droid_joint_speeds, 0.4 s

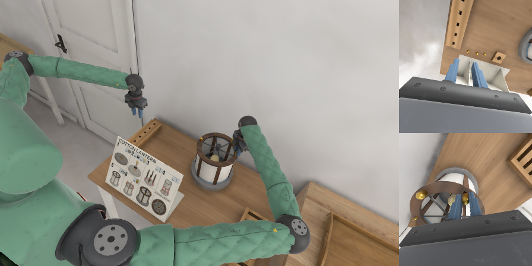R joints 79 54 -82 96 83 -90 84, 822 -355 1035, 0 0 -100, -67 -74 0, 17. L joints 95 51 -98 115 -90 85 67, 702 214 1082, 0 0 -100, 5 -100 0, 30. Torso joints 769. Base. Camera 2 -463 1981, 63 26 -73, 49 -86 11

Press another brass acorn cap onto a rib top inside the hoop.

[0.00, 0.00, 0.00, 0.00, 0.00, 0.00, 0.01, 1.00, 0.00, 0.00, 0.00, 0.00, 0.00, 0.00, 0.00, 0.73, 0.000, 0.000, 0.000, 0.000]
